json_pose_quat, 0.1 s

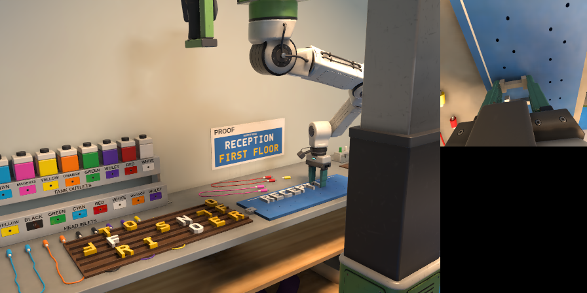R 513 -416 877, 0 0 -100, -100 -1 0, 49. Base. Camera -554 778 1406, 81 -54 -23, -56 -83 -2
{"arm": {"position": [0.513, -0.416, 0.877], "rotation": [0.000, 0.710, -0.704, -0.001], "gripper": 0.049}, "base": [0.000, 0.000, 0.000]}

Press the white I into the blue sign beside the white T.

{"arm": {"position": [0.513, -0.417, 0.879], "gripper": 0.064}}
